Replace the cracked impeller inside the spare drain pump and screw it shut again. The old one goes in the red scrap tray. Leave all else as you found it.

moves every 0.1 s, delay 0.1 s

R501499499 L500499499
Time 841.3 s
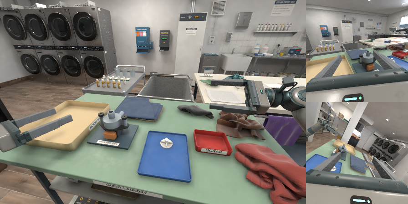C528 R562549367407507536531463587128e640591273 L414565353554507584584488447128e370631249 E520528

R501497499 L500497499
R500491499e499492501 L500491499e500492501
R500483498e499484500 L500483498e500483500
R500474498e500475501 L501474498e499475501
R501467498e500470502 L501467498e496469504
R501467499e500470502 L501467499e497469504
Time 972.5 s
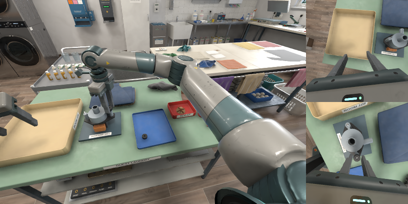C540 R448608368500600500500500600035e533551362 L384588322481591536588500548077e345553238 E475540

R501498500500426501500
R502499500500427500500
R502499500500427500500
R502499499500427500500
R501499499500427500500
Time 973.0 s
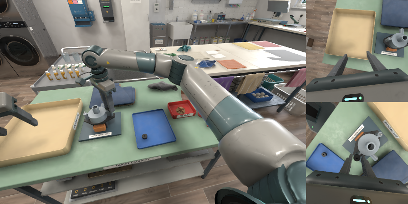C540 R448608368500600500414500551035e533551362 L384588322481591536588500548077e345553238 E475540

R501499499500427500500
R501499499500426500500
R501499499500426500500
R502499500500426500500
R502499500500427500500
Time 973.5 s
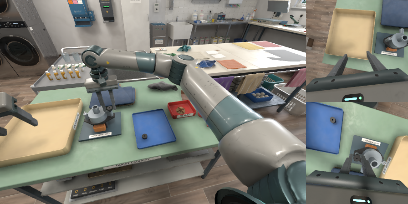C540 R448608368500600500413500451035e533550362 L384588322481591536588500548077e345553238 E475540

R502499500500427500500
R501499499500434500465
R501499499500473500500
R501499499500517500500
R501499499500552500500
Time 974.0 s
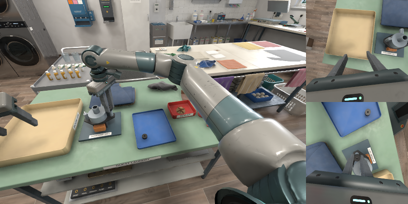C540 R448608368500600500458500409024e533550362 L384588322481591536588500548077e345553238 E475540

R501499499500567500500
R501499499500572500500
R501499499500573500500
R501499499500573500500
R501499499500573500500
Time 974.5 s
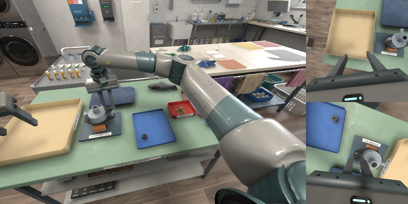C540 R448608368500600500401500485024e533551362 L384588322481591536588500548077e344553238 E475540

R501499499500574500500
R501499499500574500500
R501499499500574500500
R501499499500573499500
R501499499500573499500
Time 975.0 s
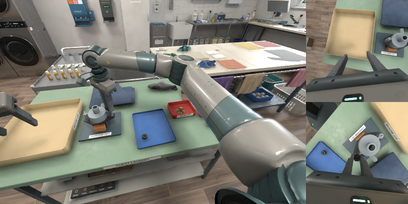C540 R448608368499600500437500578024e533551362 L384588322480591536588500548077e344553238 E475540

R501499499500573499500
R501499499500574500500
R501499499500574500500
R501499500500574500500
R501499500500574500500
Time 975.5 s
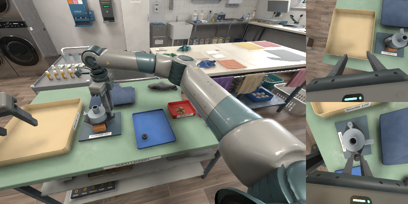C540 R448608368500600500535500594024e532551362 L384588322480591536588500548077e344553238 E475540

R501500500500574500500
R501500500500573500500
R501500500500573500500
R501500500500573500500
R501500500500574500500
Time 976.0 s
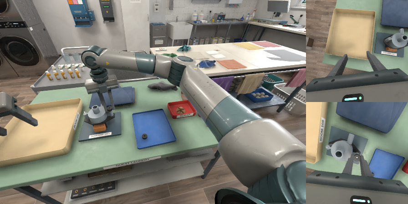C539 R448608368501600500598499518024e532552362 L384588322480591536588500548077e344553238 E475540

R501500500500574500500
R501500500500574500500
R501500500500574500500
R501500500501574500500
R501500500501570500500
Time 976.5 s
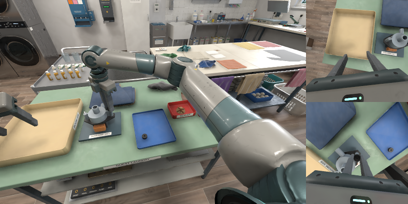C539 R448608368500600499565499424024e532553362 L384588322481591536588500548077e344553238 E475540

R501500500501550500500
R501500500500528500500
hold
hold
hold
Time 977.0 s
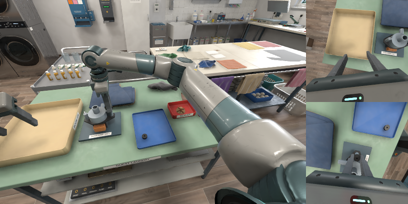C539 R448608368500600500526500403024e532553362 L384588322481591536588500548077e344553238 E475540

hold
R501500500500477500511
R501500500500454500500
R501500500500435500500
R502499499500429501500
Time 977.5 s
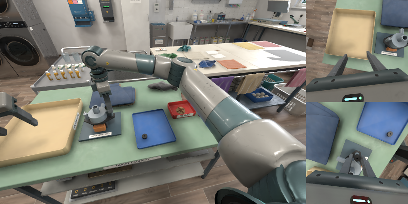C540 R448608368501600500560499420035e532553361 L384588322481591536588500548077e345553238 E475540

R502498498500427501500
R502498499500427501500
R502499499500427500500
R502499500500427500500
R501499500500427500500
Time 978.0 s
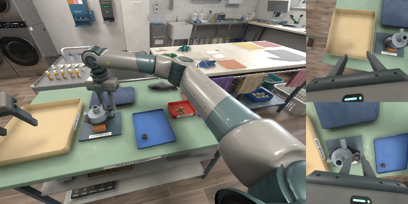C540 R448608368500600500599500511035e532552362 L384588322481591536588500548077e345553238 E475540

R501499500500427501500
R501499499500427501500
R502499499500427501500
R502499499500427500500
R502499500500426500500
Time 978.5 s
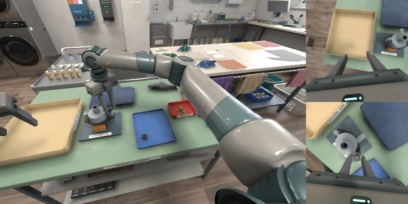C540 R448608368500600500542500591035e533552362 L384588322481591536588500548077e345553238 E475540

R501499500500426500500
R501499499500427500500
R501499499500427501500
R501499499500427501500
R501499500500427500500
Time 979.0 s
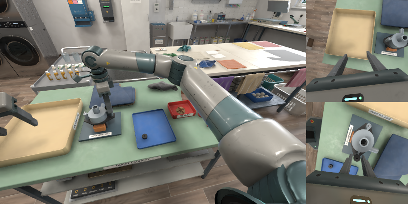C540 R448608368500600500443500582035e533551362 L384588322481591536588500548077e345553238 E475540

R501499500500427500500
R501499499500427500500
R502499499500427500500
R502499499500427500500
R502499500500426500500
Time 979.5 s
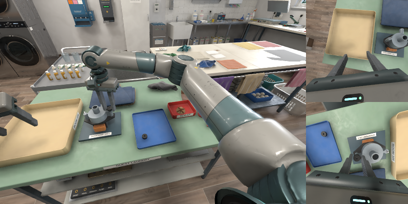C540 R448608368500600500400500493035e533551362 L384588322481591536588500548077e345553238 E475540

R501499500500426500500
R501499499500427500500
R501499499500427500500
R502499499500434500465
R502499499500472500500
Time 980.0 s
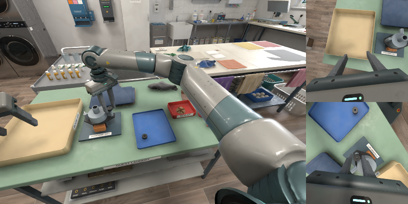C540 R448608368500600500454500411035e533551362 L384588322481591536588500548077e345553238 E475540

R502499500500517500500
R502499499500552500500
R502499499500567500500
R501499499500572500500
R501499499500573500500
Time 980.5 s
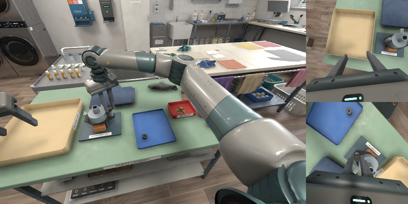C540 R448608368500600500415500448025e533551362 L384588322481591536588500548077e345553238 E475540

R501499499500573500500
R501499499500573500500
R501499499500573500500
R501500499500573500500
R501500499500573500500
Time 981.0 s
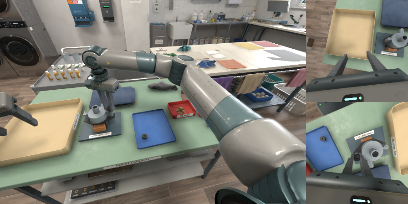C540 R448608368500600500411500546025e533551362 L384588322480591536588500548077e344553238 E475540

R501500499500573500500
R501500499500574500500
R501500499500574500500
R501500499500574500500
R501500499500573500500
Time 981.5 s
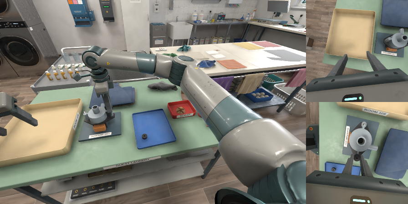C539 R448608368500600500495500600025e533552362 L384588322480591536588500548077e344553238 E475540

R501500500500573500500
R501500500500573500500
R501500500500573500500
R501500500500573500500
R501500500500573500500
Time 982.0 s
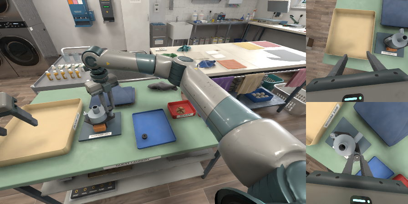C539 R448608368500600500583500556025e532552362 L384588322481591536588500548077e344553238 E475540

R501500500500574500500
R501500500500574500500
R501500500500574500500
R501500500500573500500
R501500500500573500500
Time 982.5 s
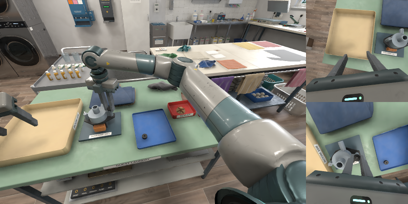C539 R448608368500600500590500457024e532553362 L384588322481591536588500548077e344553238 E475540

R501500500500574500500
R501500499500571500500
R501500499500553500500
hold
hold
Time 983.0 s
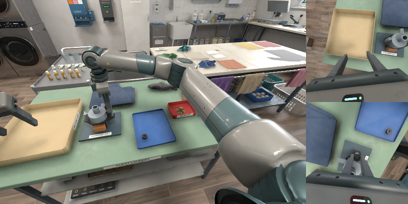C540 R448608368500600500530500405026e532554362 L384588322481591536588500548077e345553238 E475540

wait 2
R502500500500502500500
hold
R502500500500491500510
R502500500500470500500
R502499500500451500500
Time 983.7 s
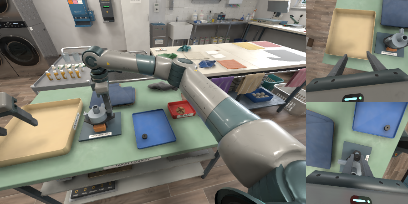C539 R448608368500600500532500405036e532554362 L384588322481591536588500548077e345553238 E475540

R501498499500439500500
R501498499500435500500
R501499499500434501500
R501499499500434501500
R501499499500434501500
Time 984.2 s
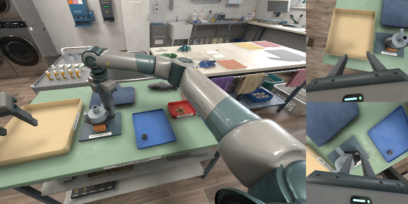C539 R448608368500600500592500462036e532553362 L384588322481591536588500548077e345553238 E475540

R502498499500456500464
R502499500500496500500
R501499500500533500500
R501499499500555500500
R501499499500564500500
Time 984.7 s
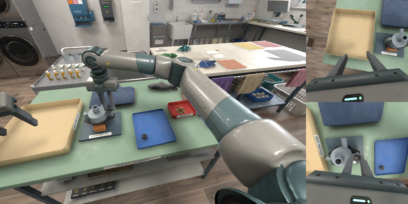C540 R448608368500600500599500484025e532553362 L384588322481591536588500548077e345553238 E475540

R501499499500566500500
R501499499500557500500
R501499500500537500500
hold
R501499500500507500500
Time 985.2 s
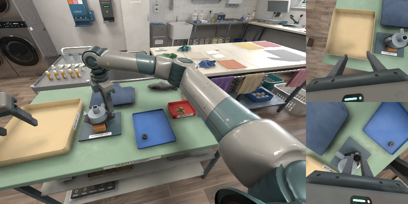C540 R448608368500600499562500422025e532553362 L384588322481591536588500548077e345553238 E475540

hold
hold
hold
R501499499500500500517
hold
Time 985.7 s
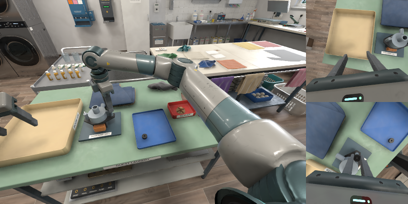C539 R448608368500600499560500420024e532554362 L384588322480591536588500548077e344553238 E475540

hold
hold
R502496499
R502481499
R504465499501499501500
R515460493504495503500
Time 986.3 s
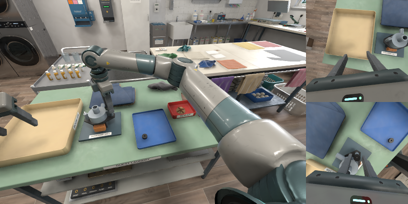C540 R448606368500600499560499420041e532551361 L384588322481591536588500548077e345553238 E475540

R529466486507490505500
R543485480509485506500
R552502476510482507500
R557519473508480504500e564514505
R558528471505480501500e561516502
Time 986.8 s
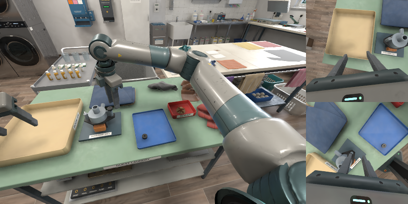C539 R462598362492599510572513432041e552549364 L384588322481591536588500548077e344553238 E475540

R559534469500480497500
R558537468495480494500
R556537469492482491500
R551536472491484491500
R539535478493487492500
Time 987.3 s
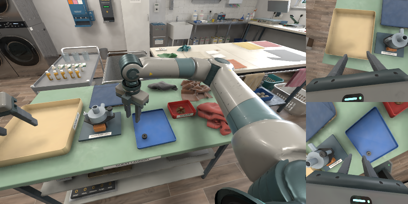C539 R484611350494600506588508453041e571557363 L384587322481591536588500548077e344553238 E475540

R526534485495491495500
R514530491
R507524496
R503515498
hold
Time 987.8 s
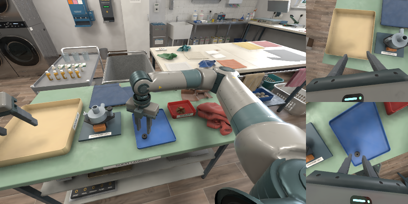C540 R493624345500600500593500462041e576564362 L384587322480591536588500548077e344553238 E475540

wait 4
R500499499
hold
R499499499
hold
hold
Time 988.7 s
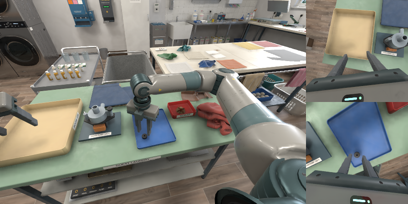C539 R493625345500600500593500462041e575564362 L384587322480591536588500548077e344553238 E475540

hold
R501503499500495500500
R501506499500489500497
R501509499500485500500
R500510499500484500500
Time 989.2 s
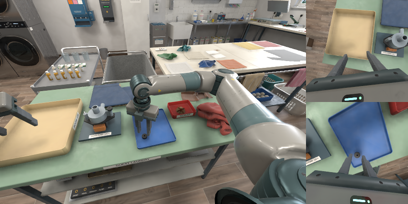C539 R493627345500600500596500471038e575565362 L384587322480591536588500548077e344553238 E475540

R500513499500485500500
R500516498500488500500
R501518499500492500500
R501517498
R501512499
